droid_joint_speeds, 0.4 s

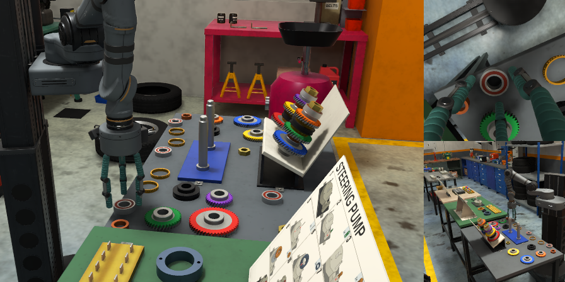R joints 68 0 53 139 3 -14 -65, 203 -363 -5, 0 0 -100, 0 100 0, 70. Torso joints 825. Base. Camera 216 -1430 583, 18 91 -38, 98 -19 2

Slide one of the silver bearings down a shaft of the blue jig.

[-0.01, 0.02, 0.19, -0.07, 0.02, -0.16, 0.06, 0.64, 0.000, 0.000, 0.000, 0.000]
